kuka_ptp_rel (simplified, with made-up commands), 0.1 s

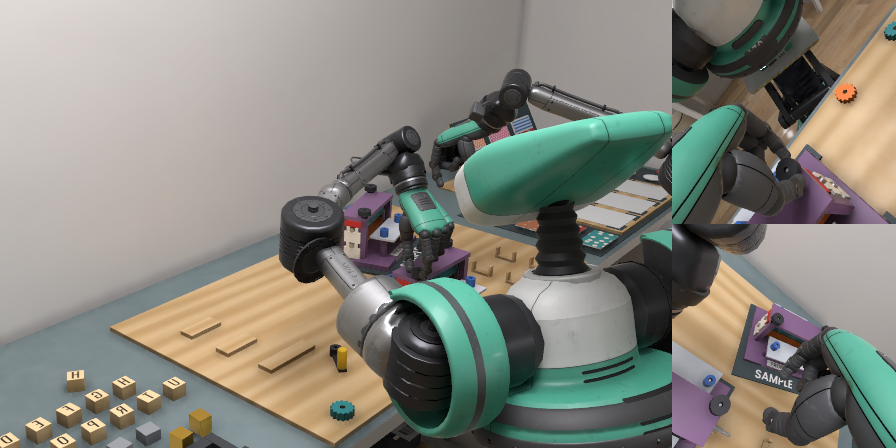R joints 143 51 -99 97 101 -72 23, 581 -160 1050, 0 0 -100, 91 42 0, 20, tips 15 22 124, 15 71 125, 7 43 74, -10 40 66, -21 40 59. L joints 119 9 -87 68 135 -115 -109, 460 -12 951, -1 0 -100, 100 0 -1, 9, tips 20 -30 124, 15 -64 125, 6 -45 63, -10 -42 56, -22 -42 51. Torso joints 122. Base. Camera -663 769 1566, 82 -45 -37, -47 -88 2

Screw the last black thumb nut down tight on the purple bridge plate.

R: PTP_REL {A1 0.17, A2 -0.28, A3 0.09, A4 -0.24, A5 0.07, A6 -0.18, A7 0.03}
R: GRIP(19.6)
L: PTP_REL {A1 2.32, A2 -0.43, A3 -3.08, A4 -0.31, A5 2.00, A6 0.39, A7 -2.93}
L: GRIP(0.0)
SET_torso({t1 -1.2})
